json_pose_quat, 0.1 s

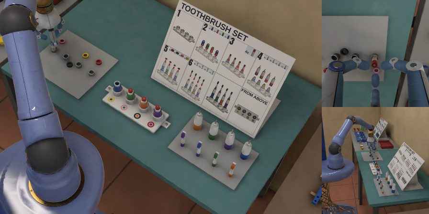R 459 396 915, -1 0 -100, 50 87 -1, 26, tips 0 -21 133, 18 10 133, -18 11 132. Base. Camera -285 -560 2186, 48 31 -82, 58 -81 4
{"arm": {"position": [0.459, 0.396, 0.915], "rotation": [0.004, -0.259, -0.966, 0.002], "gripper": 0.026, "thumb": [0.000, -0.021, 0.133], "index": [0.018, 0.010, 0.133], "middle": [-0.018, 0.011, 0.132]}, "base": [0.000, 0.000, 0.000]}

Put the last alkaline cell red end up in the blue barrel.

{"arm": {"position": [0.459, 0.394, 0.904], "gripper": 0.022, "thumb": [0.000, -0.018, 0.133], "index": [0.015, 0.009, 0.133], "middle": [-0.016, 0.010, 0.132]}}
